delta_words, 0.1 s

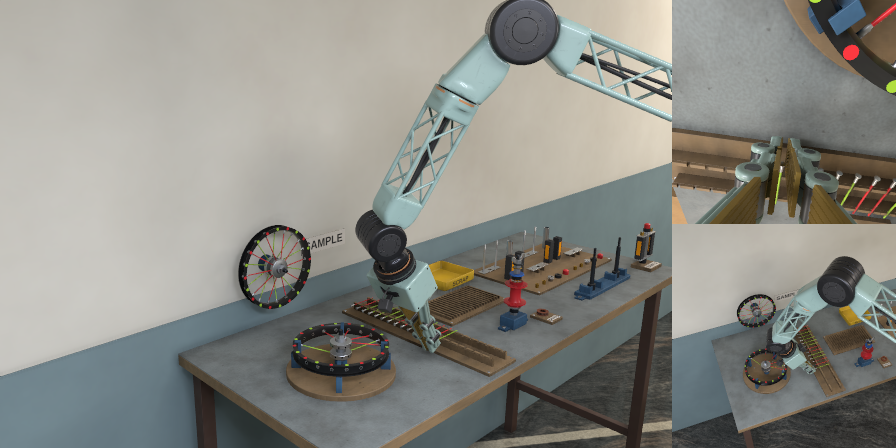R 214 696 1425, 37 87 34, -68 0 74, 5. Base. Camera 733, 0 28 96, 100 0 0

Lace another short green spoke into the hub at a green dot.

R left 13 up 17 near 11 cw 2 close 5
